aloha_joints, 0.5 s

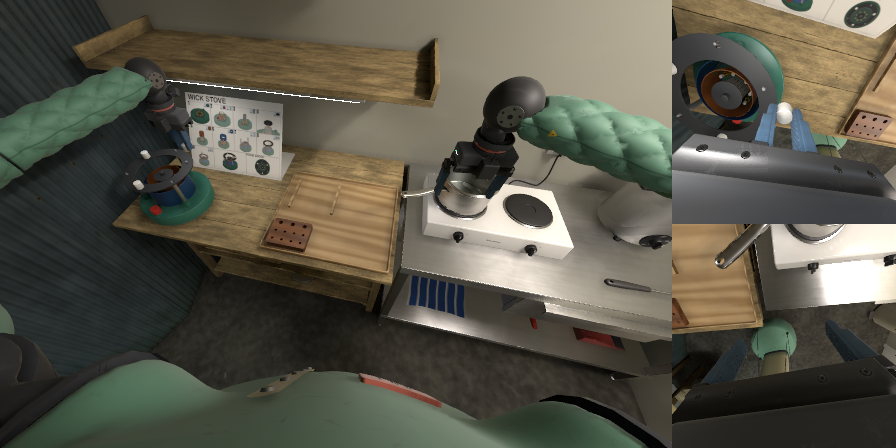R joints 71 61 -71 130 -95 98 -113, 586 -258 1125, 0 0 -100, 0 -100 0, 110. L joints 64 66 -64 91 80 -92 15, 789 561 1055, 0 0 -100, -14 -99 0, 21. Torso joints 805. Base. Camera 137 8 1556, 60 5 -80, 9 -100 0
[1.116, 1.146, -1.117, 1.591, 1.390, -1.601, 0.255, 0.19, 1.245, 1.071, -1.236, 2.273, -1.665, 1.703, -1.972, 1.00, 0.805, 0.000, 0.000, 0.000]

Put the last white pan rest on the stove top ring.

[1.086, 1.143, -1.155, 1.501, 1.374, -1.518, 0.177, 0.00, 1.245, 1.073, -1.235, 2.274, -1.665, 1.703, -1.973, 1.00, 0.805, 0.000, 0.000, 0.000]
